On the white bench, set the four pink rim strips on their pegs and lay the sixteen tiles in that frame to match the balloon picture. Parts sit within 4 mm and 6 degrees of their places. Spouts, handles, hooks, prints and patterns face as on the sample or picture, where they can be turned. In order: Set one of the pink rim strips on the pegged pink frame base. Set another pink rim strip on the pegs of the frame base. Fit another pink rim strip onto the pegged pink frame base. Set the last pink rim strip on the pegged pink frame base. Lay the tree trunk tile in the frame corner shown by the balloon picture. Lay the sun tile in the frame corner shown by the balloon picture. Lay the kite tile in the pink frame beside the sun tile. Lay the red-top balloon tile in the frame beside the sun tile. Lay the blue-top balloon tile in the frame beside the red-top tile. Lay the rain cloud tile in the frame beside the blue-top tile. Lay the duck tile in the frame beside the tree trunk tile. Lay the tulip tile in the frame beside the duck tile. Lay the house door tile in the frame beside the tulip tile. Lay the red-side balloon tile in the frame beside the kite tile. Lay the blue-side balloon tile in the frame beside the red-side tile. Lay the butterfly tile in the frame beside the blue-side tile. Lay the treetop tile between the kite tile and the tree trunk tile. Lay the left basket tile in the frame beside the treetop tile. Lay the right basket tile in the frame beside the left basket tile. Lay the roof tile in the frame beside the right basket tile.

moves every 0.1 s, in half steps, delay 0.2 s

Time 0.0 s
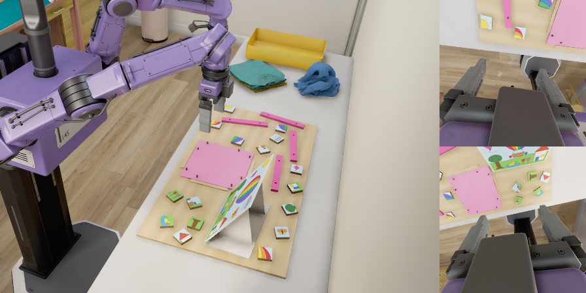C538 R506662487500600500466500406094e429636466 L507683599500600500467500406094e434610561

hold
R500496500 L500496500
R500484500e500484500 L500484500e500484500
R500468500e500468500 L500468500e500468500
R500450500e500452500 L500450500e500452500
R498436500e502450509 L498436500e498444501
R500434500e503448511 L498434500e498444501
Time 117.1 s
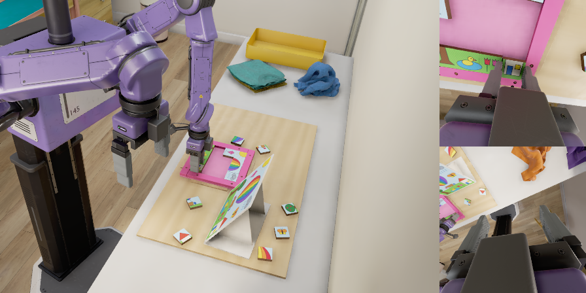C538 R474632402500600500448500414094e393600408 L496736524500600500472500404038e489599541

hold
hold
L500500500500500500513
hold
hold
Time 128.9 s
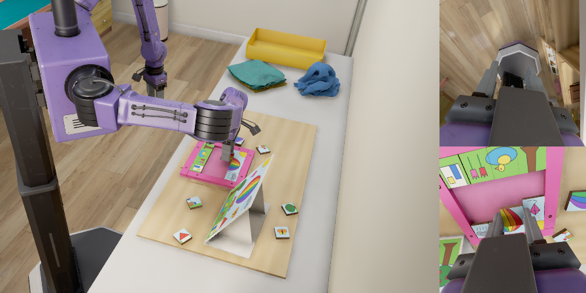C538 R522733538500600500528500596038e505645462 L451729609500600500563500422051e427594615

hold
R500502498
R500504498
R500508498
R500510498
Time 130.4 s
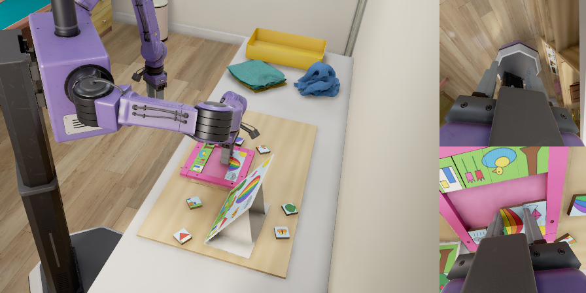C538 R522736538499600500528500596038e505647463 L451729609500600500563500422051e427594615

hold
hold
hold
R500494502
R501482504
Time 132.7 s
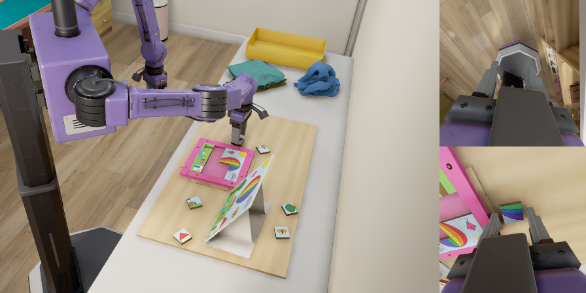C538 R532736568500600500540500592051e503652495 L451729609500600500563500422051e427594615

R498512500
R500508500
hold
hold
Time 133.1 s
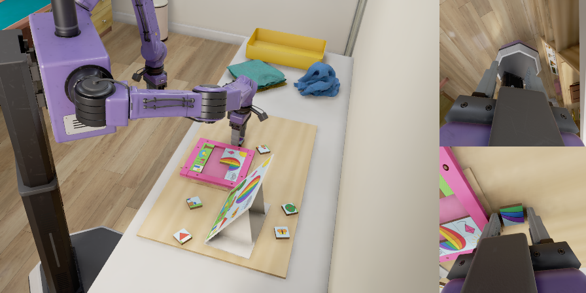C538 R532739568500600500540500592051e503653495 L451729609500600500563500422051e427594615

hold
R500500500500500500476
hold
hold
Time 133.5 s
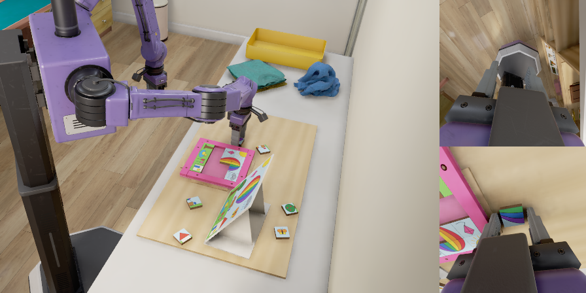C538 R532739568500600500540500592051e503654496 L451729609500600500563500422051e427594615

hold
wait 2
R499486498
R498472493
R493456480500504500500
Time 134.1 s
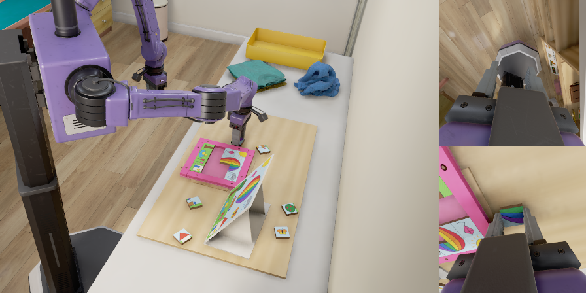C538 R532739568500600500540500592038e503654496 L451729609500600500563500422051e427594615

R487446462500510500500e516460446
R479448443500528500500e518456430
R476456432500548500500e513454423
R472468423500572502500e509452424
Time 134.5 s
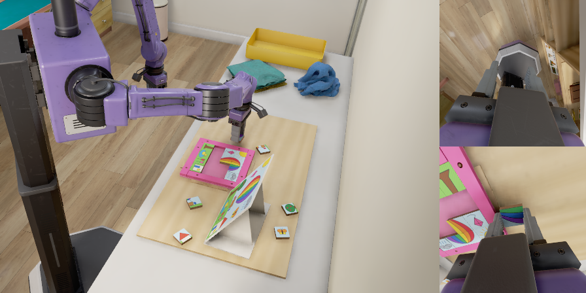C538 R531732564501600500543499591038e504649491 L451729609500600500563500422051e427594615

R471478418500588502500e505456425
R470488416500598502500e500460426
R470496414500600502500e496462427
R470506414500602502500e493468430
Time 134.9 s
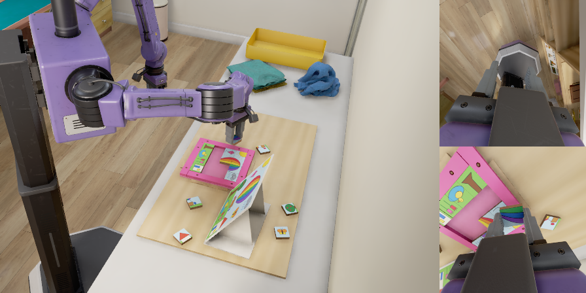C538 R527727552501600501574499567038e506641478 L451729609500600500563500422051e427594615

R470514416500602502500e490470433
R471522418500598502500e489480437
R474530425500590502500e490488450
R478532441498572501500e492498459
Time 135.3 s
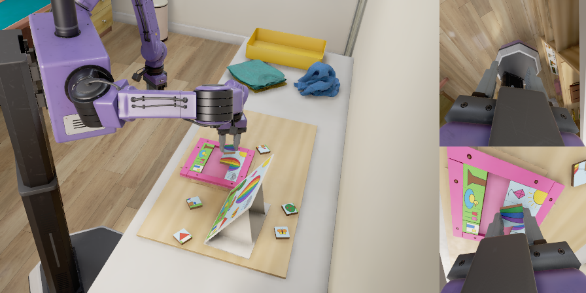C538 R522728538501600500599499515038e505636466 L451729609500600500563500422051e427594615

R484530457498550501500e496504476
R491520477500528500500e497502487
R497512489500514500500e499500496
Re500500500
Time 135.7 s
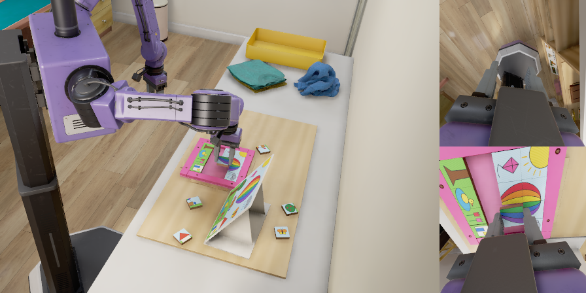C538 R519733529500600500597500476038e504634459 L451729609500600500563500422051e427594615

hold
hold
hold
R500502502
R500504502
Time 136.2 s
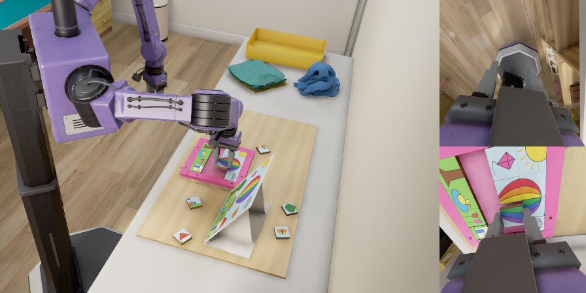C538 R518734528500600500596500472038e504634458 L451729609500600500563500422051e427594615

R500508502
R500510500
R502512500
R502510500
R503508503
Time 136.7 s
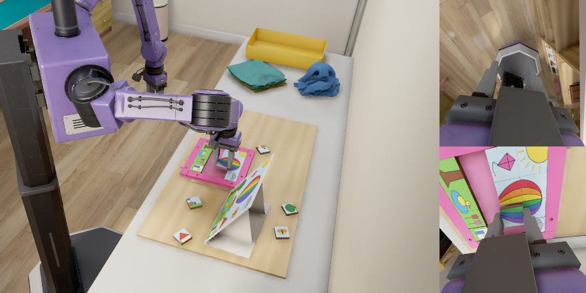C538 R518735528500600500596500472038e504635459 L451729609500600500563500422051e427594615

hold
hold
hold
R500500500
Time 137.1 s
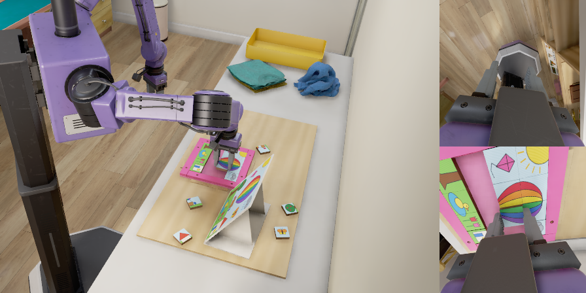C538 R519736528500600500596500472038e504636459 L451729609500600500563500422051e427594615

hold
hold
R500500500500500500513
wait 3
R504494501
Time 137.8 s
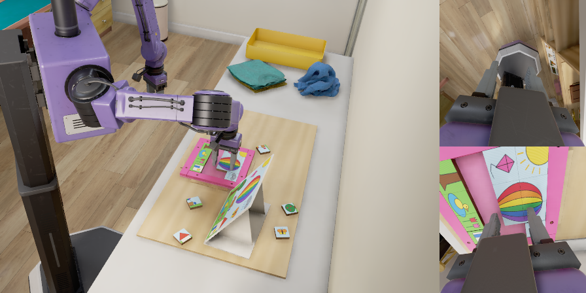C538 R519736528500600500596500472051e504636459 L451729609500600500563500422051e427594615

R512484503
R537476507500498500500
R573474513500494500500e503504513
R612478514500490500500e506516524
R640488509500484500500e510532535
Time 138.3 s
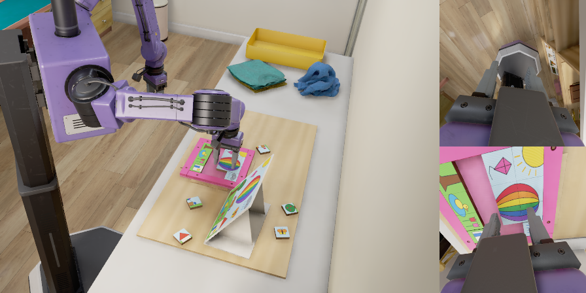C538 R521734529500600500596500472051e504635460 L451729609500600500563500422051e427594615

R656498494500478500500e509540539
R660506473500474500500e508546541
R647508441500474498500e505546520
R629506409500474498500e500542498
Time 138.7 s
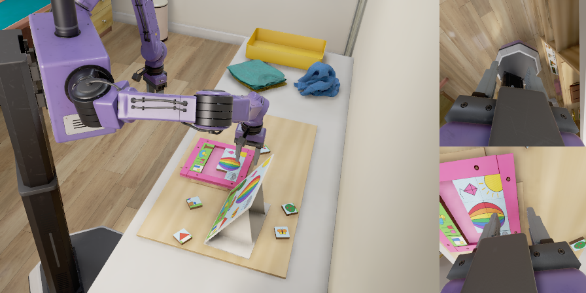C538 R541732530499600500598500480051e505639465 L451729609500600500563500422051e427594615

R600506377500478498500e496530466
R571502353500480498500e492518436
R539498339500484498500
R514496332500488498500
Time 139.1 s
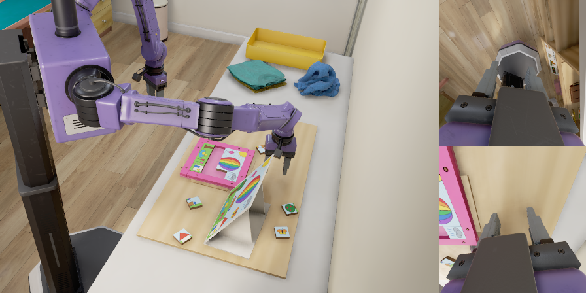C538 R564733518499600500600501495051e506646466 L451729609500600500563500422051e427594615

R493496333500490500500
R479496334498490500500
R470502342498492500500e450496390
R467508355500492500500e444504403
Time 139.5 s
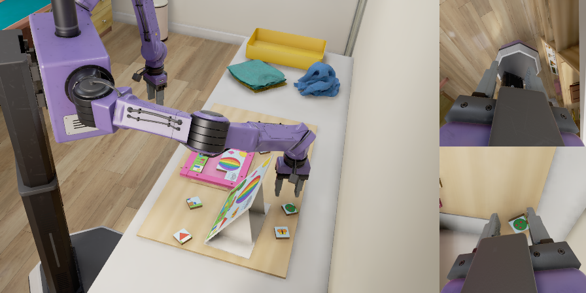C538 R568733491500600500600500503051e502646450 L451729609500600500563500422051e427594615

R472516381e453508426
R482522417e472510458
R492522452e488510482
R497514479
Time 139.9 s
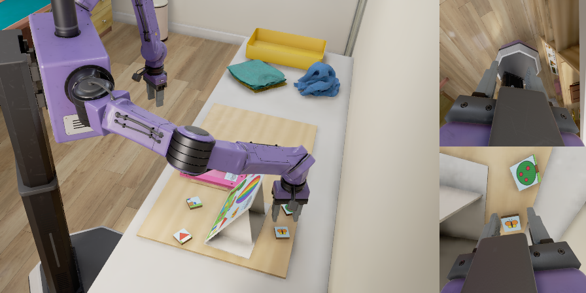C538 R563733466500600500600500508051e493645433 L451729609500600500563500422051e427594615

hold
hold
hold
R500506500
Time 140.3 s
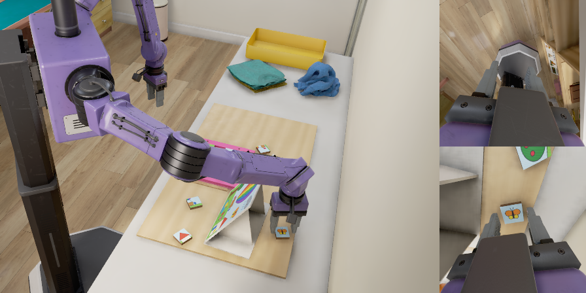C538 R562736460500600500600500508051e492647431 L451729609500600500563500422051e427594615

R500514502
R500516502
R500514502
hold
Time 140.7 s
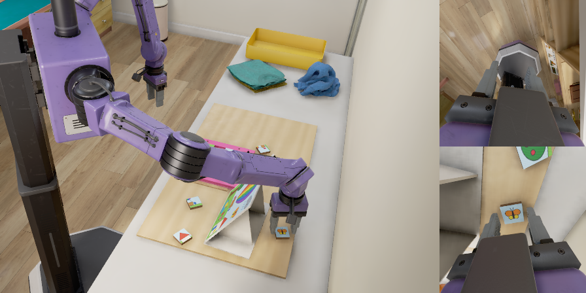C538 R562737460500600500600500508051e492647431 L451729609500600500563500422051e427594615

hold
hold
R498500500500500500476
hold
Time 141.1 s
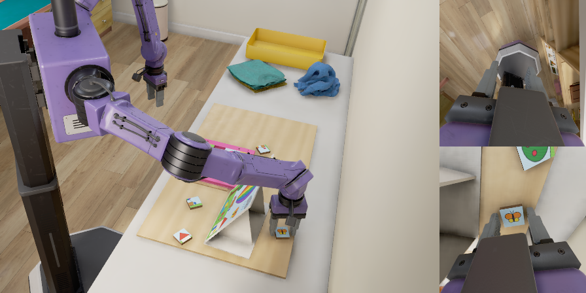C538 R562739460500600500600500508051e492647431 L451729609500600500563500422051e427594615

hold
R500500500
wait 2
R505486505
R511470515
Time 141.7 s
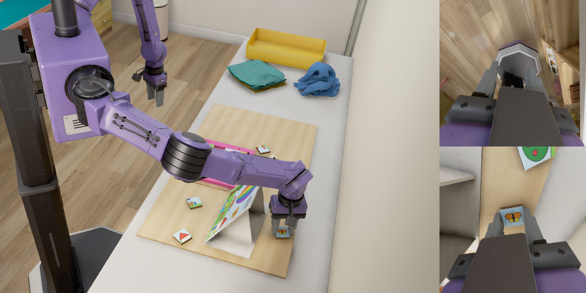C538 R562739460500600500600500508038e492647431 L451729609500600500563500422051e427594615

R526446537
R540426562500502500500
R551410590500512500500
R554404611498526500500
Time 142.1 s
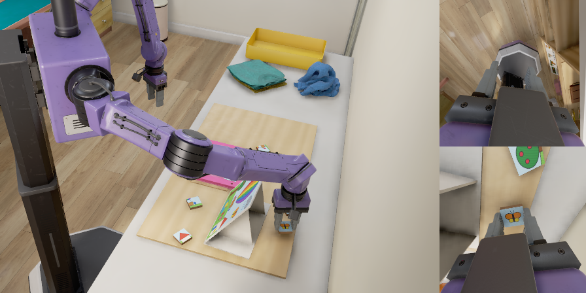C538 R564734464500600500600500508038e493646432 L451729609500600500563500422051e427594615

R541408630498550500500e542468587
R518418641500572500500e536468584
R478440643500590500500e520462561
R440462637500600500500e509456539
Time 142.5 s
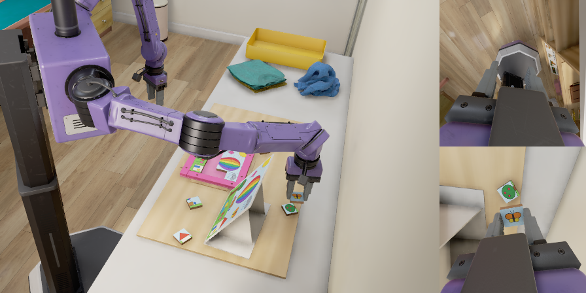C538 R573718482500600500599500490038e500641444 L451729609500600500563500422051e427594615

R402492617500604500500e497454512
R374514596502606500500e490458491
R356534573502606500500e487464480
R345548555502608500500e486466482
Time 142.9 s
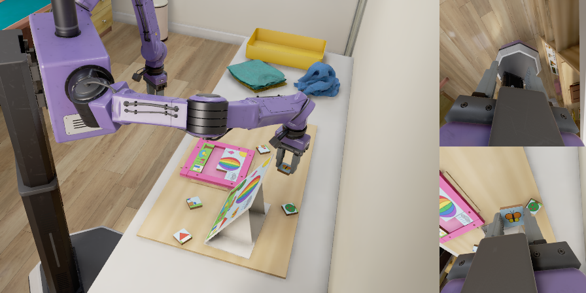C538 R563713504501600499579499439038e502634452 L451729609500600500563500422051e427594615

R341558542501608502500e489472487
R341564534501608502500e492474498
R352568528501602502500e499482512
R369566526502592500500e504486524
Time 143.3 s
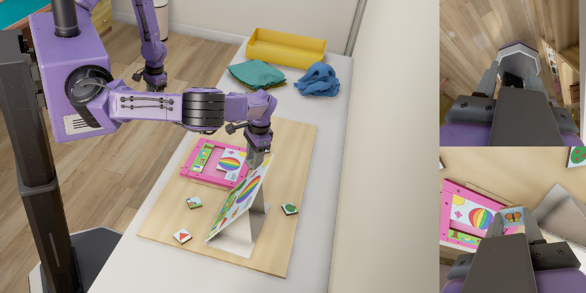C538 R538720514501600499529499404038e500628450 L451729609500600500563500422051e427594615

R404558521502572500500
R438546517501550502500
R468528511501528502500
hold
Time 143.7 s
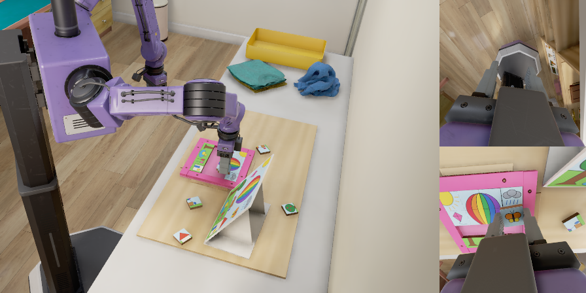C538 R518731518501600500480500402038e500625453 L451729609500600500563500422051e427594615

hold
hold
hold
R500502498
R500504498
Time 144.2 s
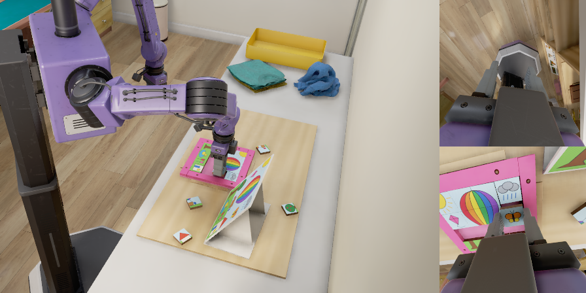C538 R515733519500600500472500404038e501626455 L451729609500600500563500422051e427594615

R500508498
R500510498
R500514498
R500514498
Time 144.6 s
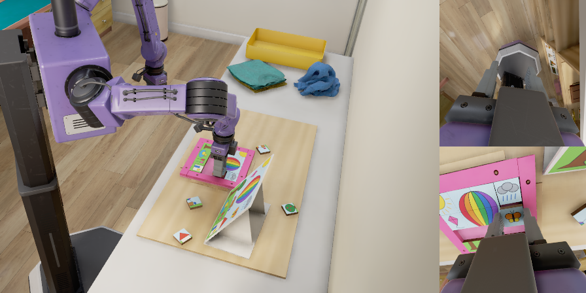C538 R516734519500600500472500404038e501626455 L451729609500600500563500422051e427594615

R502512500
R502506500
hold
hold
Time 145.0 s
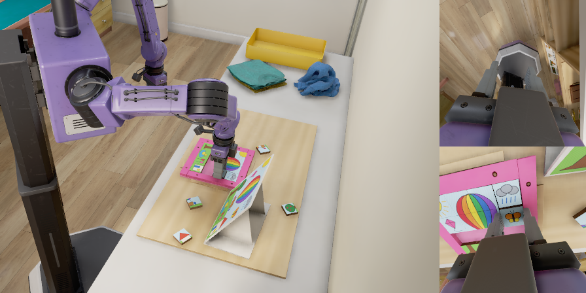C538 R516736519499600500472500404038e502627456 L451729609500600500563500422051e427594615

R500500500500500500513
hold
hold
hold
R500498498
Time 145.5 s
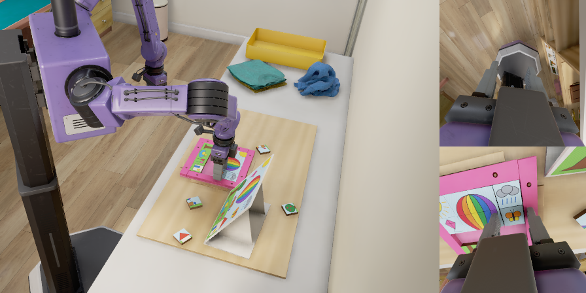C538 R516737519500600500472500404051e502627456 L451729609500600500563500422051e427594615

R511490497
R526482494
R562476491e497504487
R599476486500502500500e501512490
R634482478500514500500e506522501
R654488471500528500500e511528515
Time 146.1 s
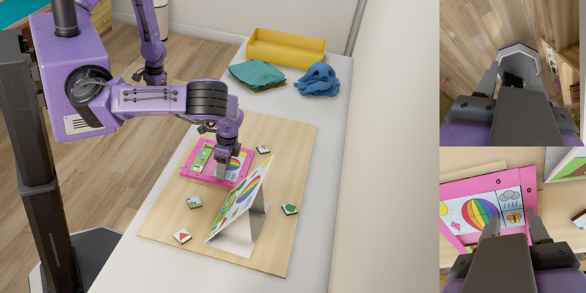C538 R520734518500600500472500404051e501627455 L451729609500600500563500422051e427594615

R661496461499552498500e514532526
R660500448499572498500e515538531
R646502422499588498500
R625504398500596498500
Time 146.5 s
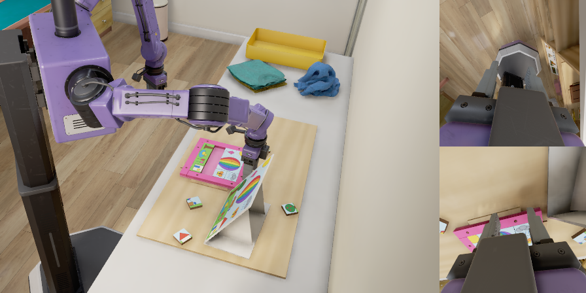C538 R543732513499600500459500409051e503631456 L451729609500600500563500422051e427594615

R595508378500594498500
R567512375500586498500
R540518399499566498500e494518474
R526522432499544498500
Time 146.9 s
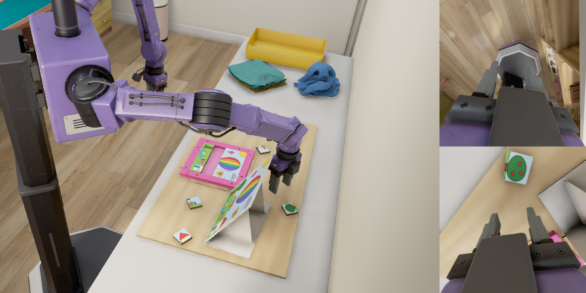C538 R565733499499600500420499440051e504636459 L451729609500600500563500422051e427594615

R513518466
hold
R501502496500502500500
hold
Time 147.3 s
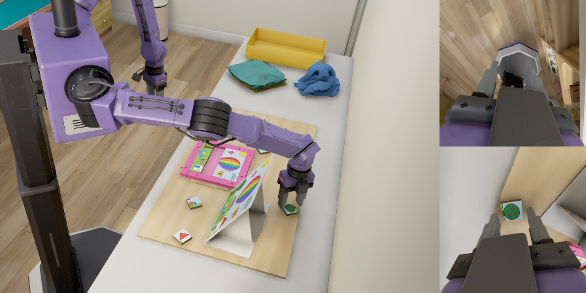C538 R571736485500600500405500468051e504640456 L451729609500600500563500422051e427594615

hold
R500500500
R500504500
R500510500
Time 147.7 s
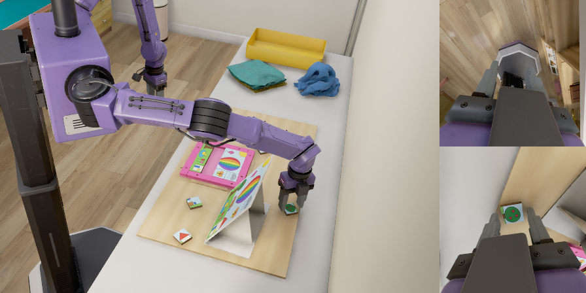C538 R571736484500600500405500469051e504640456 L451729609500600500563500422051e427594615

R500514500
R500514500
R500510500
hold
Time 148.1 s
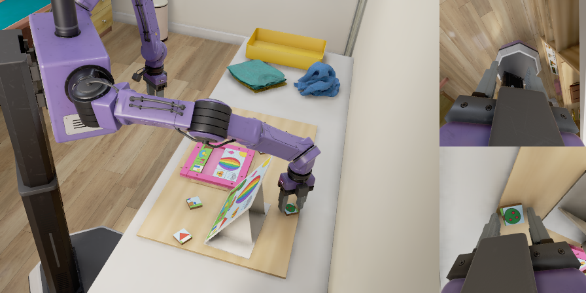C538 R571738484500600500405500468051e504641456 L451729609500600500563500422051e427594615

hold
hold
R500500500500500500476
hold
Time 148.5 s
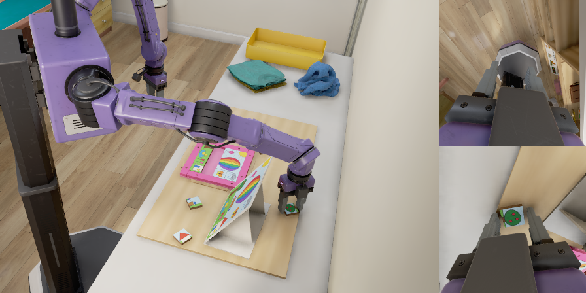C538 R571739484500600500405500468051e504641457 L451729609500600500563500422051e427594615

hold
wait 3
R499486504
R499470512
R495454536500494500500
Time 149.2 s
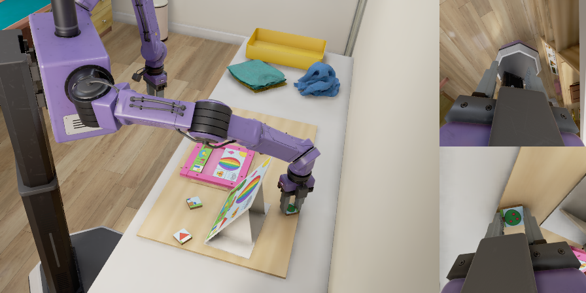C538 R571739484500600500405500468038e504641457 L451729609500600500563500422051e427594615

R489448561500486500500
R474456584500464500500e499468518
R459470597500442500500e500476516
R444484599500418500500e501484513
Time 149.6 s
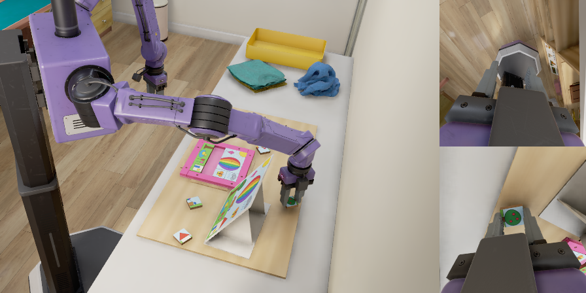C538 R570733489500600500406500466038e504637457 L451729609500600500563500422051e427594615

R435492595500404500500e501486513
R427496591500396500500e500490508
R424500588500392500500e500494508
R420500585500392500500e502500509
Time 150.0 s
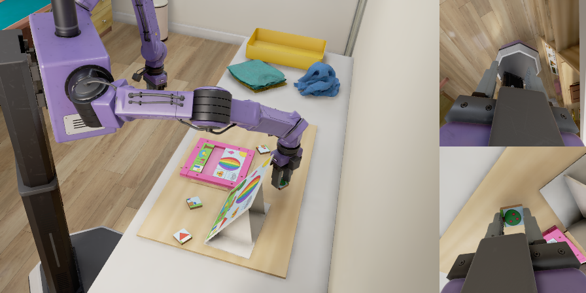C538 R562729505501600500427500432038e504634460 L451729609500600500563500422051e427594615

R417502584500392502500e503504513
R413502581500392502500
R412502579500392502500
R410500576500392500500
